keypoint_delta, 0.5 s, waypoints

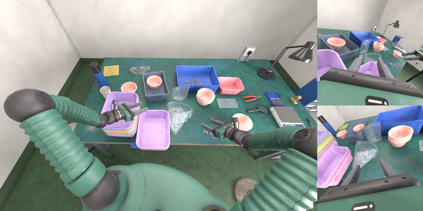R 313 732 368, -41 62 67, 89 10 45, 69. L -99 659 448, 75 34 57, 64 -13 -76, 51. Base. Camera 916, 0 82 57, 100 0 0

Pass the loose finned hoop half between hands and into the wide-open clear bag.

R501530538564541515560528465 L630525499500503482528518459 B500500500
